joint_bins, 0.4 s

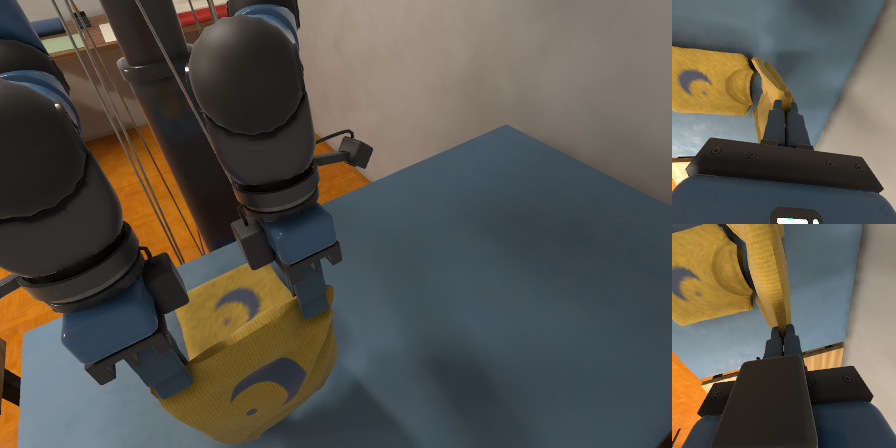R joints -8 28 79 -1 -98 -83, 631 -138 1043, 17 1 -98, 98 2 17, 7. L joints -22 34 70 -4 -95 -67, 628 7 1045, 17 1 -98, 98 2 17, 8. Torso joints 842. Base. Camera 833 -60 1362, -63 32 -70, 50 86 -5

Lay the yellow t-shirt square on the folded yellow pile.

127 119 130 128 134 129 11 126 120 131 128 134 131 13 128 128 128 128
